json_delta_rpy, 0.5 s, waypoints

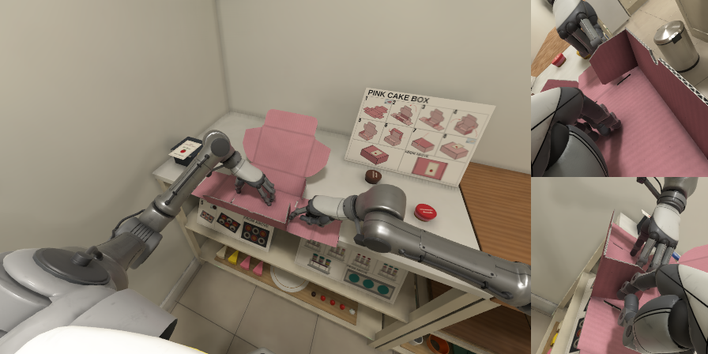R 513 55 888, 3 16 -99, 19 97 16, 0, tips 27 86 102, 31 117 132, 6 43 71, -11 40 63. L 555 277 875, 9 -3 -100, -7 100 -3, 104, tips 9 11 132, 25 -113 135, 6 -113 135, -11 -113 131. Base. Head 25 43. Camera 125 34 1434, 66 30 -68, 42 -91 0

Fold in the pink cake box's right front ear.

{"right": {"position": {"x": -4.2, "y": 44.2, "z": -2.8}, "rotation": {"roll": -3.9, "pitch": 0.9, "yaw": 11.6}, "thumb": {"thumb_x": 0.5, "thumb_y": 0.4, "thumb_z": -0.6}, "index": {"index_x": 0.0, "index_y": 3.1, "index_z": -1.0}, "middle": {"middle_x": 0.5, "middle_y": -0.3, "middle_z": -0.8}, "ring": {"ring_x": 0.0, "ring_y": 0.0, "ring_z": -0.1}}, "left": {"position": {"x": -0.4, "y": 0.0, "z": -16.2}, "rotation": {"roll": 0.9, "pitch": 1.1, "yaw": 0.1}, "thumb": {"thumb_x": 1.0, "thumb_y": -5.2, "thumb_z": 1.3}, "index": {"index_x": 0.1, "index_y": 0.1, "index_z": 0.0}, "middle": {"middle_x": -0.9, "middle_y": -6.2, "middle_z": 1.7}}, "base": {"forward": 0.0, "left": -0.3, "turn_left": 0.0}, "head": {"pan": -0.1, "tilt": 0.0}}
